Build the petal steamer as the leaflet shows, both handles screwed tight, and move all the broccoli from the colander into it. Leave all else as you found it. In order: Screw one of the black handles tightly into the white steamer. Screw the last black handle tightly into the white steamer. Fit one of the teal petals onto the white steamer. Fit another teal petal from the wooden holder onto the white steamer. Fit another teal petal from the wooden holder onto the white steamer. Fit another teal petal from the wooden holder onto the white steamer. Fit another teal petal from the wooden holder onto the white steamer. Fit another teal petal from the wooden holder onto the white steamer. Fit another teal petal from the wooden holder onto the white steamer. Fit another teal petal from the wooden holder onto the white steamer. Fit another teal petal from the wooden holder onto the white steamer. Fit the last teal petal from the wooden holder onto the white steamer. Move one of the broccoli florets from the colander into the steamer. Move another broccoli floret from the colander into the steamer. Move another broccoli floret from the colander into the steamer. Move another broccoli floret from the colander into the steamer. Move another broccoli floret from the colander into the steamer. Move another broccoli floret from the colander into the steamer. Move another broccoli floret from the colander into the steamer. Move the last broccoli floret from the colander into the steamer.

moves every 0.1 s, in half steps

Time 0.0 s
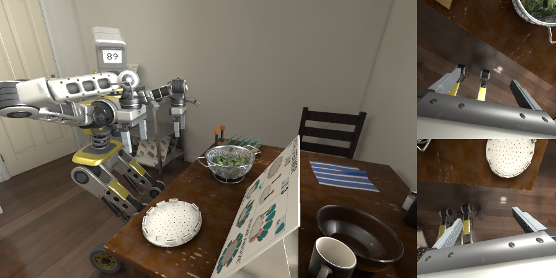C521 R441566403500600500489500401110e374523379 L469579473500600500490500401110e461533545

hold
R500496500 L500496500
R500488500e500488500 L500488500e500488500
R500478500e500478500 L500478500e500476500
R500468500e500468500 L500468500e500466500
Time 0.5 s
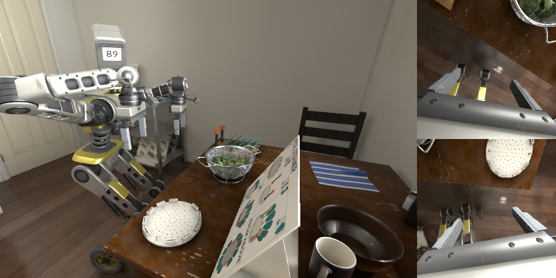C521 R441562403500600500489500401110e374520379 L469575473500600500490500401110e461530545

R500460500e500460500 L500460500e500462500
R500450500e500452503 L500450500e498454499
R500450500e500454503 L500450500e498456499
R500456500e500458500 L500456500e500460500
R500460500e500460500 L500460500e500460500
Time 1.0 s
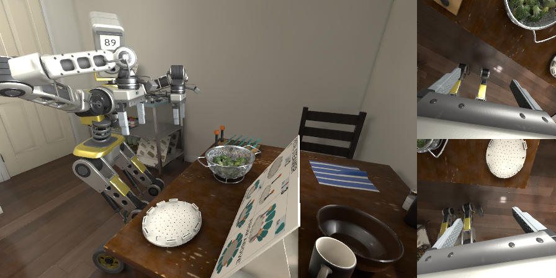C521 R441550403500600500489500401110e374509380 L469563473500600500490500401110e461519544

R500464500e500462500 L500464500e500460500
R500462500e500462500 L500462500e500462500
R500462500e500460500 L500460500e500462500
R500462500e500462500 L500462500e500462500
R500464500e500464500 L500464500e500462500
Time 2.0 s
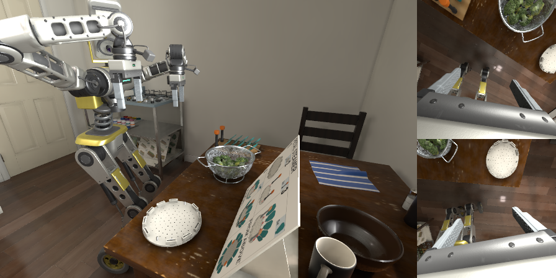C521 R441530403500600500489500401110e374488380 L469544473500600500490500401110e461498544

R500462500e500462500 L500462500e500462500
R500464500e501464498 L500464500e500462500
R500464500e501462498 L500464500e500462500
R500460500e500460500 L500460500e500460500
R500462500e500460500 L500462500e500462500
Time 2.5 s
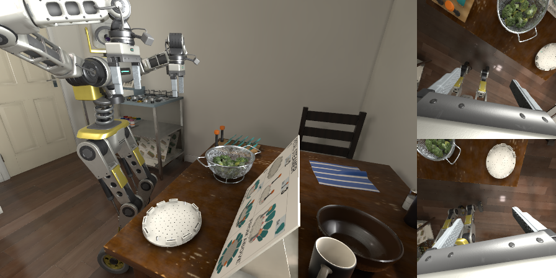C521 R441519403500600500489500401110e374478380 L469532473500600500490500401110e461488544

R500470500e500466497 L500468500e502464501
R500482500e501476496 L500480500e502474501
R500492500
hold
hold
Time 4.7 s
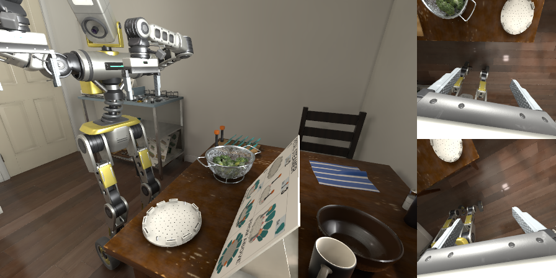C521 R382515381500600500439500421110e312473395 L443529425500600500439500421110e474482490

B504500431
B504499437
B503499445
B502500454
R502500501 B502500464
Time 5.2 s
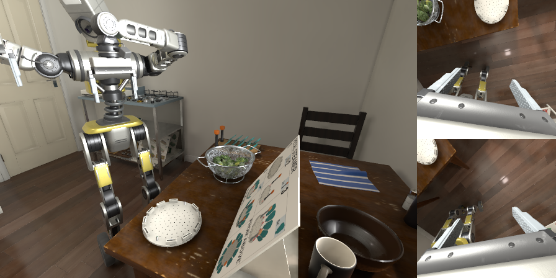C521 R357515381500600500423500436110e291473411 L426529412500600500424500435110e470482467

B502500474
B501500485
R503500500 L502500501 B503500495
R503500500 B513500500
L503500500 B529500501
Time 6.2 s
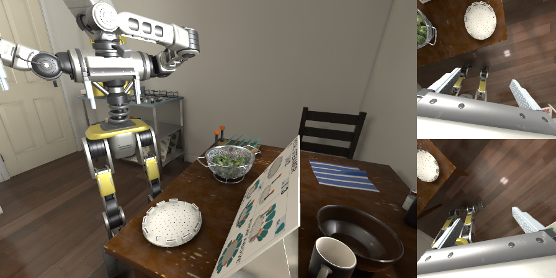C521 R366516361500600500420500441110e303472394 L437529388500600500420500440110e484482442

B511500501
B501500510
B500500525
L502500501 B504500541
L507502498 B507501554
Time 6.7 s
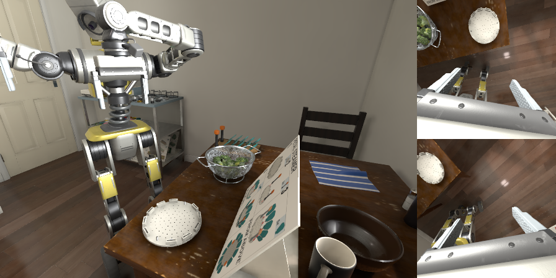C521 R376515357500600500424500435110e311472385 L445528388500600500424500435110e489482445

R504500498 B509501563
B509500568
R502500501 B509500568
B508500564
B507501556
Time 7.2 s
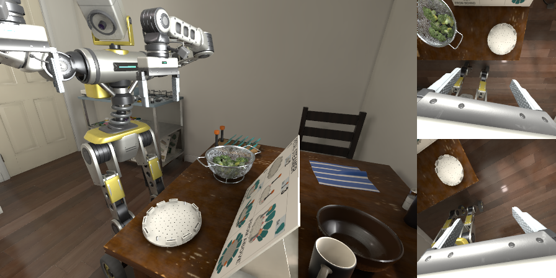C521 R410516352500600500442500419110e340472364 L469528400500600500442500419110e497482465

B505501544
B503500529
B501500513
R494500498 L497500498
hold
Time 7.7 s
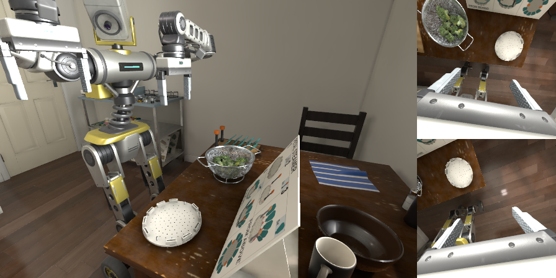C521 R422515353500600500450500414110e351472358 L476528406500600500450500413110e499483474

hold
hold
hold
R501502498501500498500
R504510495502498497500
R510520490504498491500e495520494
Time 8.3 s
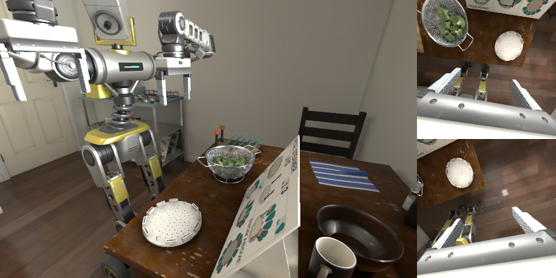C521 R422516353501600501450501413110e351474358 L476528406500600500450500413110e498482474

R516532485507496488500e493526492
R523544482510494483500e491538489
R530556480511492478500e491550486
R537566480511490475500e492562484
R546576484510486473500e499572482
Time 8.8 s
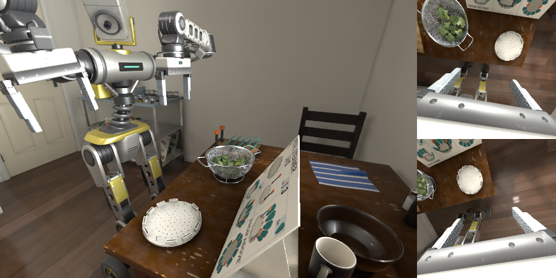C521 R429529348518598510457517411110e349485355 L476529406500600500450500413110e498483474

R555584489511484468500
R566592498508480466500
R573598512506478465500
R577602524502474467500e528588488
R572602533496466475500e539588491
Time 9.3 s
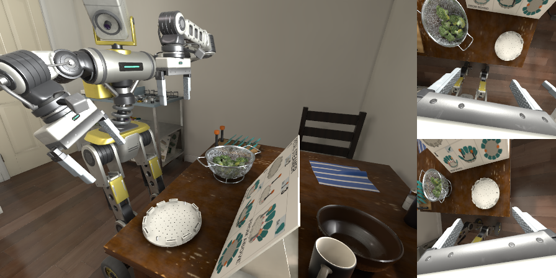C521 R447555349543587523483533407110e353509351 L476529406500600500450500413110e499483474

R562600540487454483500e553582492
R549600545482442494500e564574494
R539594546476432502500e575564495
R536582546471428506500e584552497
R535572543469426509500e589542501
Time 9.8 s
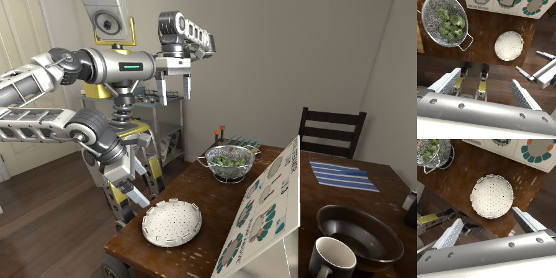C521 R460580361531590530538517409110e371528349 L476529406500600500450500413110e498482474

R535558540467426511500e590528502
R534546535469430509500e586516504
R531534525469434509500e580508506
R530524517471440509500e573502509
R527514510474450508500e563498509
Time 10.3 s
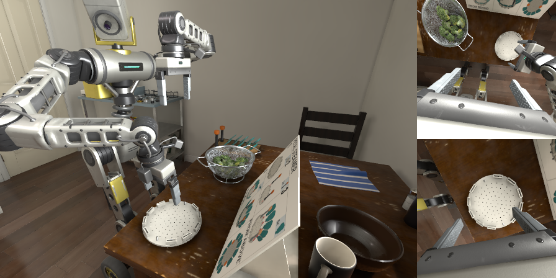C521 R468592369509598516583502444110e394533350 L476528406500600500450500413110e498482474

R522508507477460508500e551494508
R516504502481468506500e540494507
R510502500486478505500e526494504
R506500502493488502500
hold
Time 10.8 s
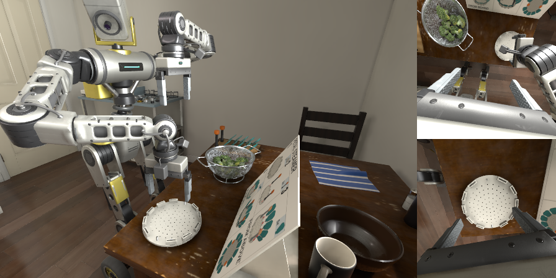C521 R473593370500600500596500472110e404531352 L476528406500600500450500413110e498483474

hold
hold
L498500499499500502500
L494502498498500506500
L487504498496500512500
L479506495494500518500
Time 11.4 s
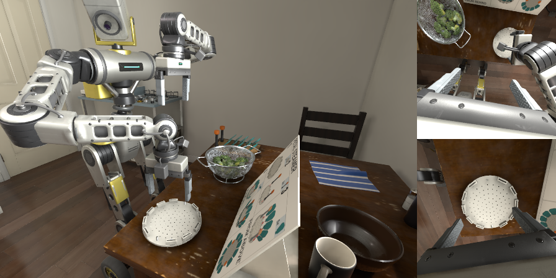C521 R473593370500600500596500472110e404531352 L474529405494600498450495414110e499484474

L470506490491500526500e512516511
L462502487488498533500e514518515
L458498487483496540500e519526519
L452490485481496546500e521534523
L450480483478492553500e523540527
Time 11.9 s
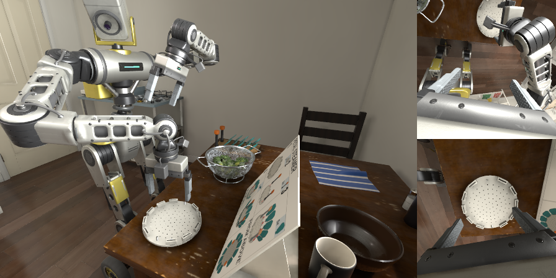C521 R473593370500600500596500472110e404531352 L463528402460590484459466415110e503490478

L453468480478488561500e524548532
L459454478477484565500e523552537
L471440476475480568500e520558537
R500502500 L488428476475474571500e518562543
L512418477476466577500e516564549
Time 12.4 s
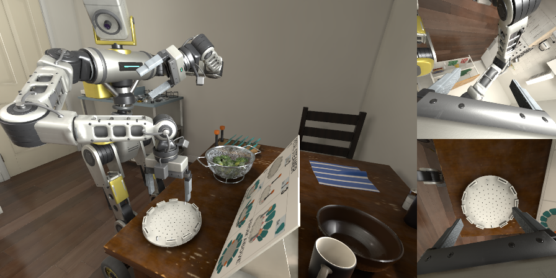C521 R473593370500600500596500472110e404531352 L456512395422544455508436423110e509504488

L541414478478460581500e513566557
L573416482481456583500e509566559
L605424488484450583500e504564565
L634442496490444582500e498566570
L660468508497440585500e491566573
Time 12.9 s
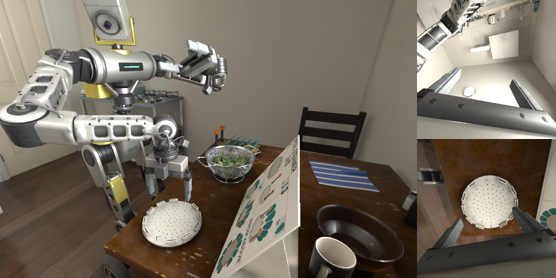C521 R473593370500600500596500472110e404531352 L482493392444480419580463454110e511521504

L681500521503438587500e486564574
L692536536510438584500e481558577
L690572555516438583500e475552581
L665592569521446587500
L611582561513470591500
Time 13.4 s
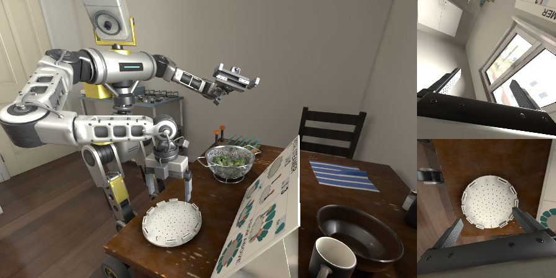C521 R473593370500600500596500472110e404531352 L529508405515476404591541504110e506535525

L557546541494492590500
L524520525479506589500
L513510522475512588500e473540503
L517516527476510587500e471538509
L535548548484504593500e466536527
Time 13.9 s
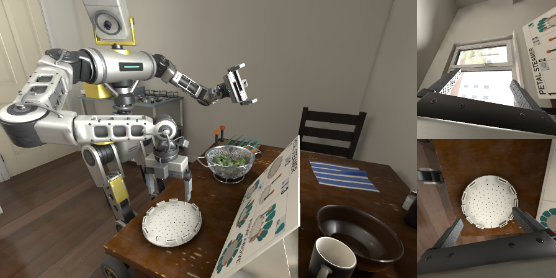C521 R473593370500600500596500472110e404531352 L536515414529479406531594488110e499545530

L557606579503496594500e461526556
R500500500 L559648605521490590500e457514580
L537658619528490587500e454502583
L510644619527492584500e455492581
L488624615525494578500e460484575
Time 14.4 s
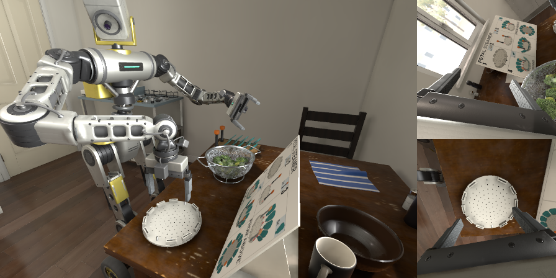C521 R473593370500600500596500472110e404531352 L545553443535526410451587506110e487548550

L471604608524496572500e463478567
L457582600520498567500e469472559
L447560590518500563500e472468552
L442544579516502556500e477466545
L443530567515504551500e482466539
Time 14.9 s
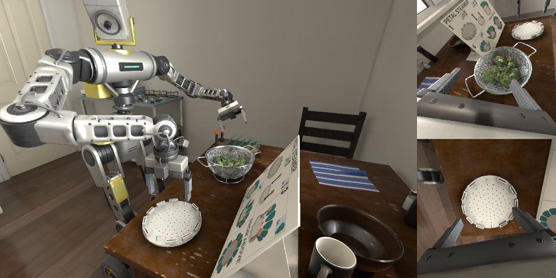C521 R473593370500600500596500472110e404531352 L532570468511555417412544518110e479540566

L445518559513504547500e486466532
L448508551510504540500e490466527
L452502542510506534500e492472521
L458498534508506530500
L464496526507504525500
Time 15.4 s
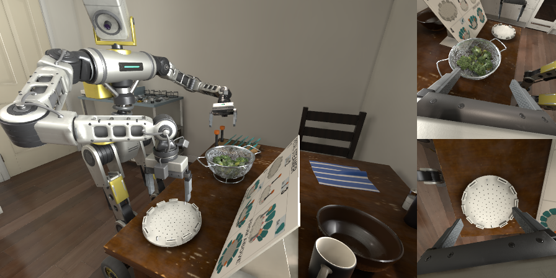C521 R473593370500600500596500472110e404531352 L520572480487562423403510524110e476532573

L470496520506504519500
L479494515502504514500
L487496511500502510500
L494498505501502506500
hold
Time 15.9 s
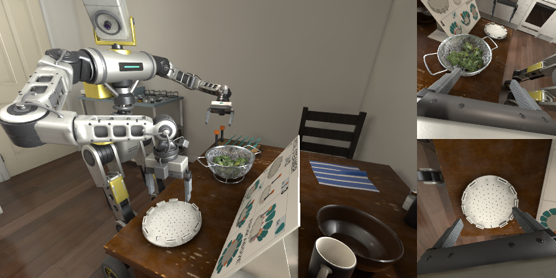C521 R473593370500600500596500472110e404531352 L515570483479562424403500526110e475529574

L500500500
hold
hold
L510504527500500500460
L522510558500500500460
L530510591500500500460
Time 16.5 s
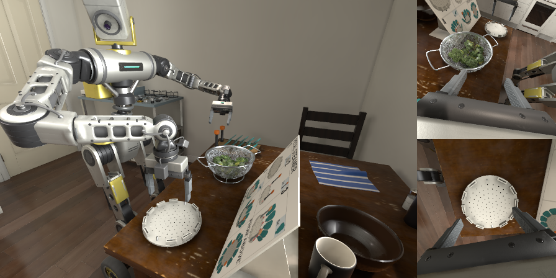C521 R473593370500600500596500472110e404531352 L518572489479562424403500526070e474527576

L535508615500500500480
L534502626
L529498630
L523502631e487496508
L522510630e498492503
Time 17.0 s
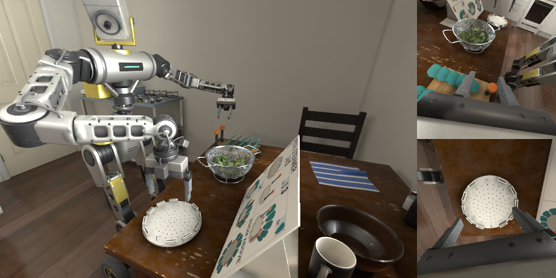C521 R473593370500600500596500472110e404531352 L525572518480562424403500526050e468527579

L520526626e512492497
L514548617e521500488
L508582588e529524474
L501606556e534548460
L499602529
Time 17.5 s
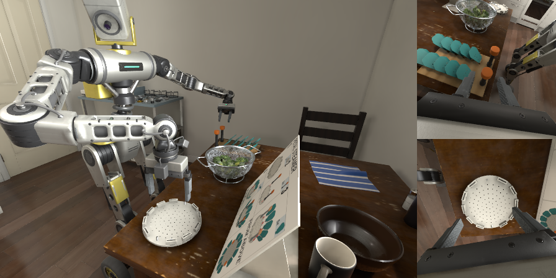C521 R473593370500600500596500472110e404531352 L529588548480562424403500526050e474531574

L499576512
L500542503
hold
L500504500
hold
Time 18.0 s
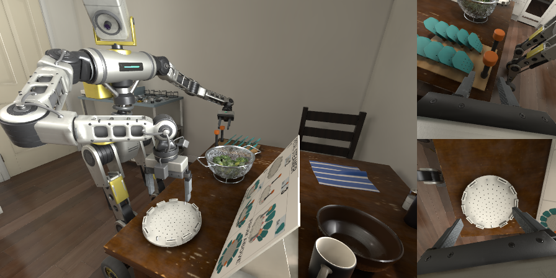C521 R473593370500600500596500472110e404531352 L529599550479562424403500526050e478537568

L500502497
L496510485
L492522470
L490530460
L492532457
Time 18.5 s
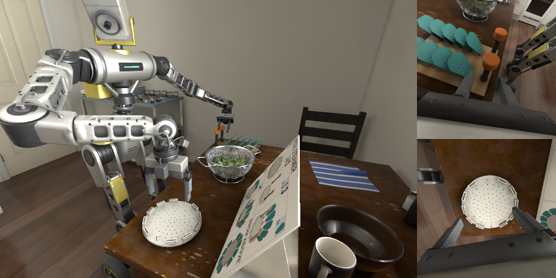C521 R473593370500600500596500472110e404531352 L527603544479562424403500526050e475539569

L491532459501498498500
L492526467
L494516481
hold
hold
